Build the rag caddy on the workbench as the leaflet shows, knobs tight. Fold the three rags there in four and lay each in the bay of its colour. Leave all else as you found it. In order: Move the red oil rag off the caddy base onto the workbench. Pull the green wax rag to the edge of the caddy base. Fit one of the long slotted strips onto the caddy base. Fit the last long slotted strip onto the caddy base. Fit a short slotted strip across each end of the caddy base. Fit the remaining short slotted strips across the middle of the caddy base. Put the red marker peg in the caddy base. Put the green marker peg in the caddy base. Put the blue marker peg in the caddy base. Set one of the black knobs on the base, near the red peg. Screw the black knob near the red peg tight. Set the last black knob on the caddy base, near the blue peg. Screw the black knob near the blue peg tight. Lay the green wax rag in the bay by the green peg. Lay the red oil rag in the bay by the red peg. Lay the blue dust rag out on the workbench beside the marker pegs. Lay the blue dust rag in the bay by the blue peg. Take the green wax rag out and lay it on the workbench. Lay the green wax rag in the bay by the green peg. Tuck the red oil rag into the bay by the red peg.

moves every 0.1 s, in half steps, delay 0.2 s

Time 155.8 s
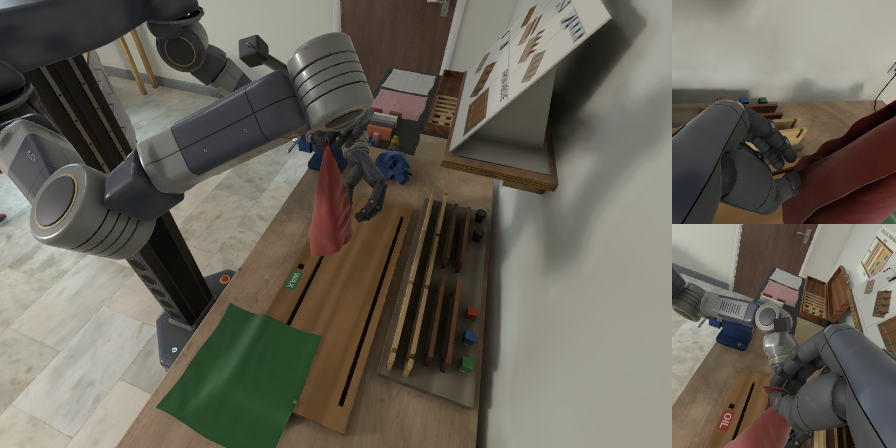C548 R495577369476593529541483589000t515542623i521557625m504558625r487552622l473554609e432568316 L511623372460553425412500547007t515463623i521441625m504440625r487441621l473439610e456629472

Lt500497501i500504500m500505500r500505500l500506500
Lt500501502i500501501m500504501r500505500
Lt499501502i500502501m500504501r500505500l500506500
Lt500497500i500504500m500505500r500505500l500506500
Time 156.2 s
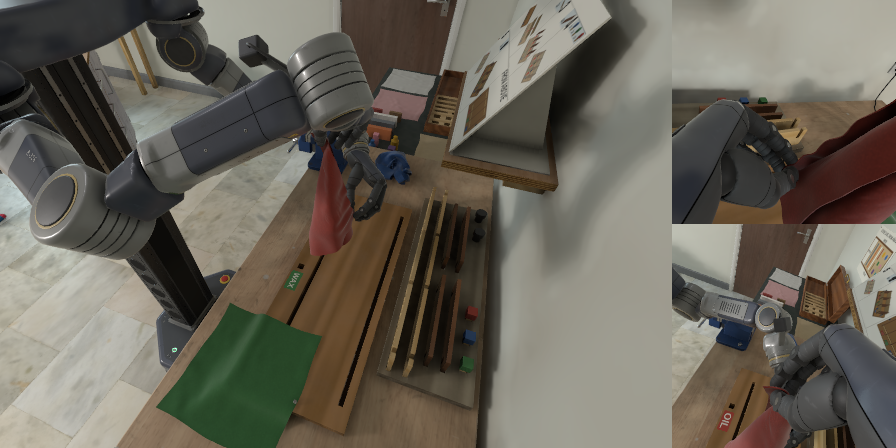C548 R495577369476593529541483589000t515542623i521557625m504558625r487552622l473554609e432568316 L511623372460553425412500547000t515459624i521445625m504445625r487445622l472443610e456629472

Lt500495500i500505500m500506500r500505500l500506500
Lt500494500i500506500m500506500r500505500
Li500506498
Lt500492497m500503498
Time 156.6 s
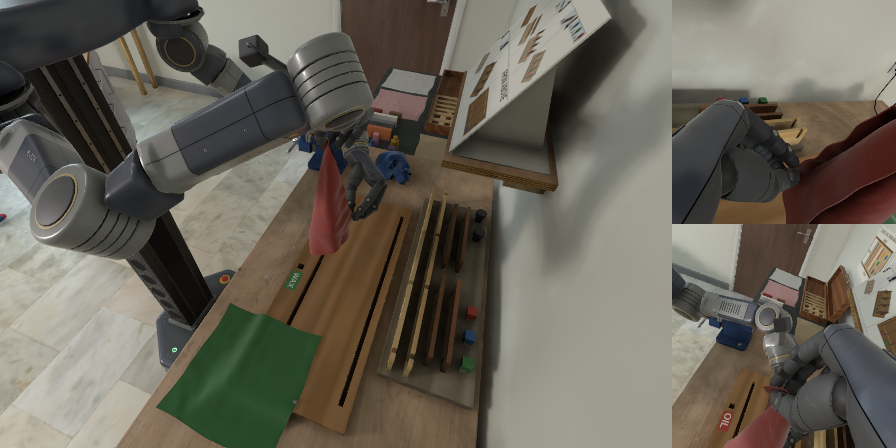C548 R495577369476593529541483589000t515542623i521557625m504558625r487552622l473554609e432568316 L511623372460553425412500547000t515459625i521447626m504450626r487451622l472450610e456629472

Lt501482494i499510496m500506496
Lt503474490i498512495m501507496
Lt504473490i498512495m501507497
hold
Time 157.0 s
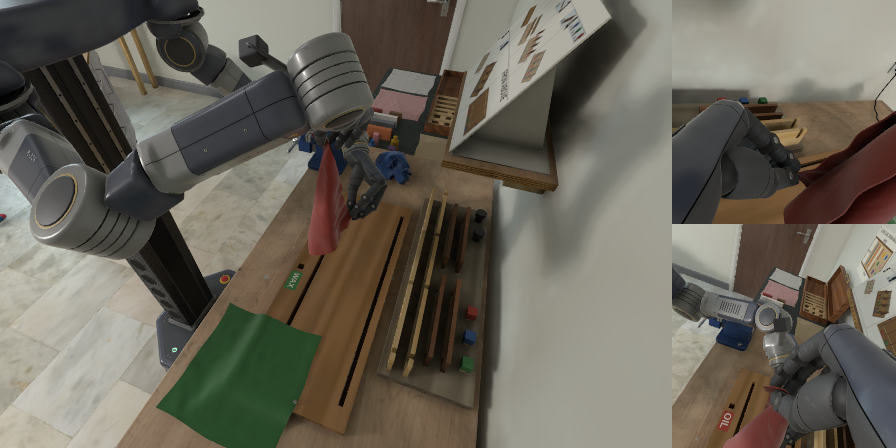C548 R495577369476593529542483589000t515542623i521557625m504558625r487552622l473554609e432568316 L511623372460553425412500547000t513458625i521452625m504453625r487453622l472451610e456629472

hold
hold
Lt506474490
hold
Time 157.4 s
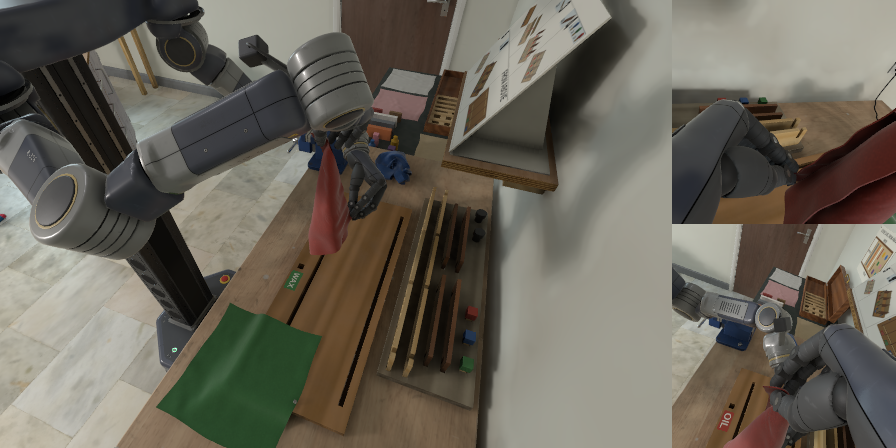C548 R495577369476593529541483589000t515542623i521557625m504558625r487552622l473554609e432568316 L511623372460553425412500547000t511458625i519452625m504451626r487453622l472451610e456629472

hold
hold
hold
R494506495500508503500e489500488 L498492517501500499500
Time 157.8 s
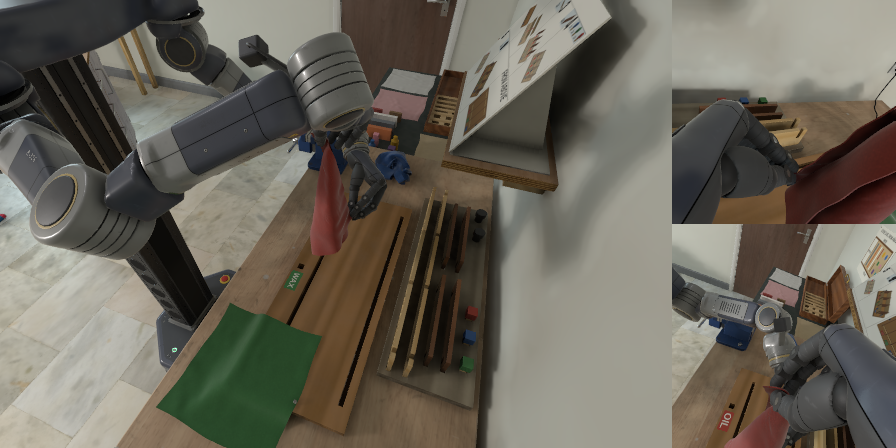C548 R495577369476593529542483589000t515542623i521557625m504558625r487552622l473554609e432568316 L511623372460553425412500547000t511458625i519452625m504451626r487453622l472451610e456629472

R492512488500518506500 L499486531505500497500
R489514485500522506500 L499484537508500497500e508488521
R488514487500522506500 L498482536510500495500e510486522
R489514485500522506500 L499482537507500495500e507488519
